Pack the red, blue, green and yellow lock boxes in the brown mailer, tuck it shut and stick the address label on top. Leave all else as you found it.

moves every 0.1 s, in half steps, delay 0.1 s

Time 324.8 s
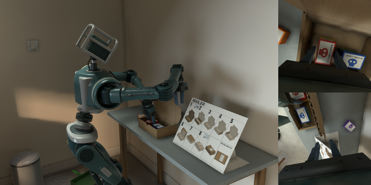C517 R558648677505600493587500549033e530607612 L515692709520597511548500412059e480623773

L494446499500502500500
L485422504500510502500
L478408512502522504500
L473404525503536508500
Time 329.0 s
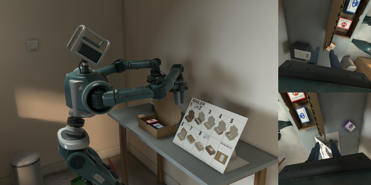C517 R558648677504600493587500549033e521605616 L523648741496600508412501452033e459603771

R513500524 L513500524 B489492500
R513500522 L512502522 B489493500
R512500520 L510500517 B491494499
R508500517 L510500517 B492494500
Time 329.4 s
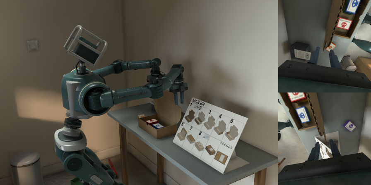C517 R558648677504600493587500549033e517605618 L523648740496600509412501452033e456603765

R508500513 L508500513 B494495500
R507500511 L507500511 B495496500
R503500508 L505500507 B497497500
R502500504 L503500504
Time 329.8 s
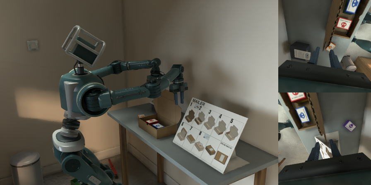C517 R558648677505600493587500549033e514604619 L523648740496600509412501452033e455603762

hold
hold
hold
R500500500
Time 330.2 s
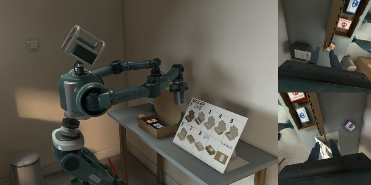C517 R558648677505600493587499549033e514604620 L523648740496600509412501452033e455603761

hold
hold
R504522497 L497522508
R509546495500502500500 L492542515500498498500
R511558495 L494556515
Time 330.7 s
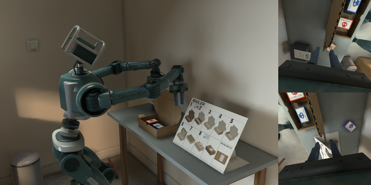C517 R559650677505600493587499549033e514605619 L523651741497600509412501452033e454604762

R506552497500500500467 L497550510500498498467
R502532496 L498534502500500500500
hold
hold
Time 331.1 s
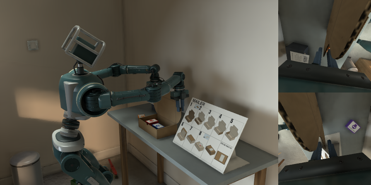C517 R560659676505600493588499548016e515610618 L522659743497600509413502451013e452609764

hold
hold
R498500500500502500500 L500500500500498500500
R493500495502512496500 L494500497502488496500
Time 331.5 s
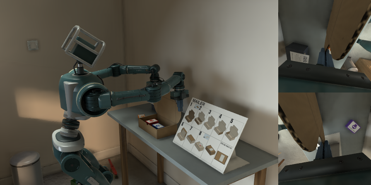C517 R560659676505600493588500548002e515610618 L522659743497600509413502451002e453609764

R485502492505522493500 L489500493503478494500
R481502492507534493500 L485500490503466494500
R481502492504544497500 L483500488500456496500
R482502496504548498500 L486502486498450498500
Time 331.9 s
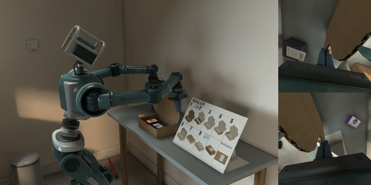C517 R557659674508600494595495531002e516611613 L519659741500599510423506436002e451609766

R482502496504550500500 L488502486496450500500
R482502498504550500500 L490500485496450500500
R484502500504550500500 L492500483496450500500
R484502502504550500500 L492500483496450500500
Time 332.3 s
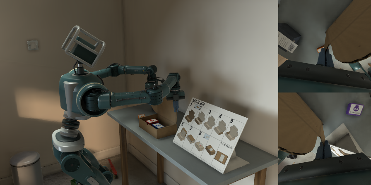C517 R553660674505600494600494496002e516611611 L517659738499600508451506413002e450609767

R484502502504550500500 L494500483496450500500
R483502504504550500500 L496500483496450500500
R485502504506550501500 L496500483496450500500
R485502506506550501500 L496502483496450498500
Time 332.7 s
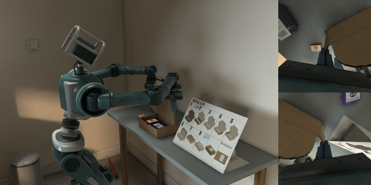C517 R549660675502600495592496462002e516612610 L516660735498600505484505401002e450610767

R487502507506552499500 L498502482496450498500
R487502507506552499500 L500502484496450498500
R487502507506552499500 L500502484496450498500
R485504506509550495500 L498504484499450492500
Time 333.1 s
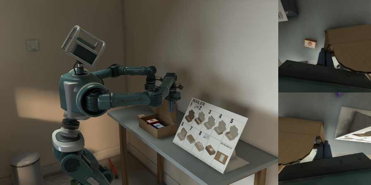C517 R545660677501600497574497432002e516613610 L515660731499600503518503402002e450610767

R484508502513548490500 L492508481502452486500
R478512497518542482500 L486512480505458478500
R475518491523536477500 L482518482510464471500
R474526485526524469500 L476526485514476465500
